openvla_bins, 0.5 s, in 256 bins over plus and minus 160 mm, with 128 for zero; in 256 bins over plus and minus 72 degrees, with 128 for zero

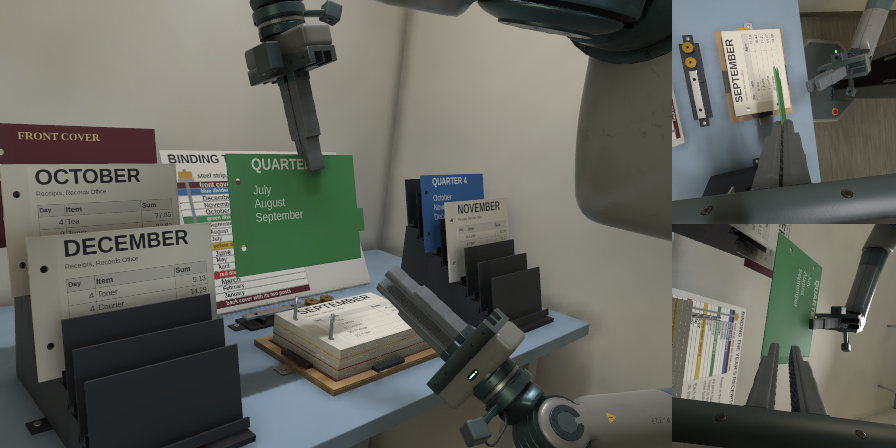R 75 77 756, -69 -65 32, 43 -72 -55, 14. L -33 -83 771, 21 97 13, 67 -5 -74, 1. Base. Camera 383, 10 -97 -21

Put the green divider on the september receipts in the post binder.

129 125 127 130 128 130 27 161 137 170 104 130 105 0 128 128 128
